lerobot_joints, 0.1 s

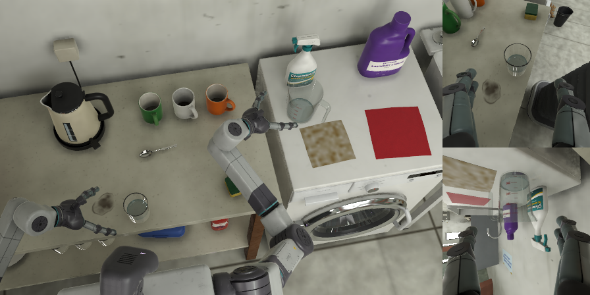R joints 33 34 -29 98 -24 -94 -15, 645 -489 191, 47 -78 -41, 86 52 -1, 126, tips 0 -75 146, 12 74 147, -12 74 147. L joints 13 48 -13 127 -102 73 -124, 412 111 150, 22 -68 -70, -95 -31 0, 126, tips 0 75 146, 12 -74 147, -12 -74 147. Torso joints 261. Camera -164 -138 1663, 43 -9 -90, -18 -98 1
{"right_j1.pos": 33.1, "right_j2.pos": 33.7, "right_j3.pos": -28.6, "right_j4.pos": 97.6, "right_j5.pos": -24.0, "right_j6.pos": -94.4, "right_j7.pos": -14.9, "right_grip.pos": 100, "right_thumb_x.pos": 0.0, "right_thumb_y.pos": -75.4, "right_thumb_z.pos": 145.5, "right_index_x.pos": 11.5, "right_index_y.pos": 74.2, "right_index_z.pos": 146.7, "right_middle_x.pos": -11.5, "right_middle_y.pos": 74.0, "right_middle_z.pos": 146.8, "left_j1.pos": 12.8, "left_j2.pos": 47.9, "left_j3.pos": -13.1, "left_j4.pos": 126.8, "left_j5.pos": -102.2, "left_j6.pos": 72.7, "left_j7.pos": -124.3, "left_grip.pos": 100, "left_thumb_x.pos": 0.0, "left_thumb_y.pos": 74.8, "left_thumb_z.pos": 145.7, "left_index_x.pos": 11.5, "left_index_y.pos": -73.7, "left_index_z.pos": 146.9, "left_middle_x.pos": -11.5, "left_middle_y.pos": -73.9, "left_middle_z.pos": 146.9, "t1.pos": 260.8}

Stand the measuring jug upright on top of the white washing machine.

{"done": true}
